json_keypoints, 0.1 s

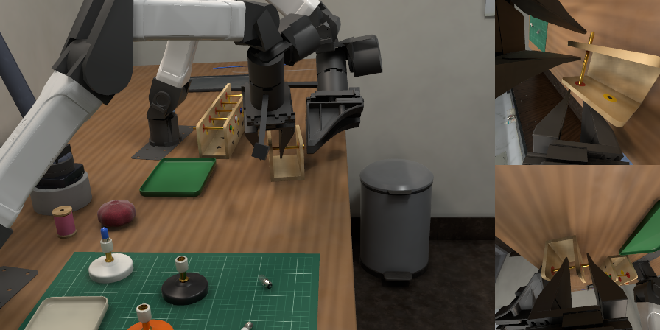R 341 140 54, -16 47 -87, -95 -31 0, 32. L 402 189 54, 17 -75 -64, -20 61 -77, 24. Camera 620 -794 451, -30 87 -39, 95 30 -7
{"right": {"points": [359.3, 83.7, 158.4, 365.6, 148.2, 54.1, 315.7, 132.0, 54.2]}, "left": {"points": [381.5, 279.4, 130.2, 397.4, 202.6, 36.7, 406.3, 175.6, 71.0]}}

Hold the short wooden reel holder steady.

{"right": {"points": [359.4, 84.2, 156.9, 354.0, 144.4, 52.4, 328.2, 136.1, 52.5]}, "left": {"points": [381.1, 279.4, 130.1, 398.0, 202.6, 36.7, 406.6, 175.6, 71.0]}}
